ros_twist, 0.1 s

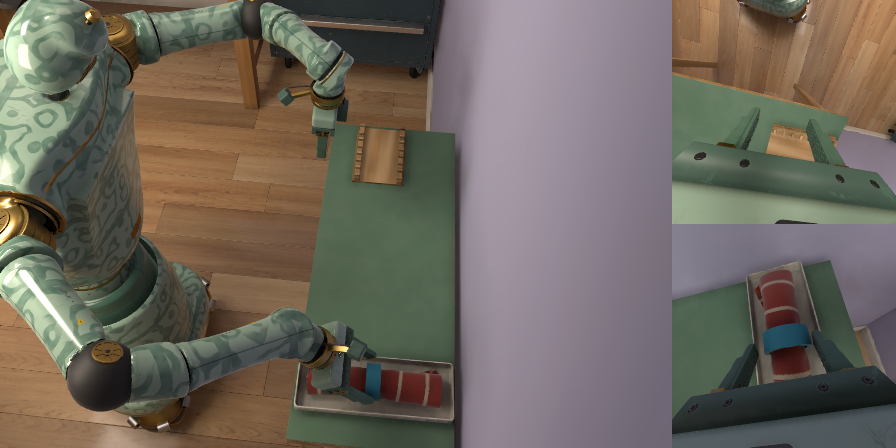R 695 -295 52, 64 2 -77, 3 -100 0, 76. L 549 197 127, -8 0 -100, -4 100 0, 66. Base. Camera 688 -717 1133, -7 57 -82, 99 12 0

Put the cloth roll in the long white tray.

right_twist: {linear: {x: -0.079, y: 0.001, z: 0.153}, angular: {x: 0.00, y: 0.00, z: 0.00}}
right_gripper: {position: 0.076}
left_twist: {linear: {x: 0.000, y: 0.000, z: 0.000}, angular: {x: 0.00, y: 0.00, z: 0.00}}
left_gripper: {position: 0.066}
cmd_vel: {linear: {x: 0.000, y: 0.000}, angular: {z: 0.00}}
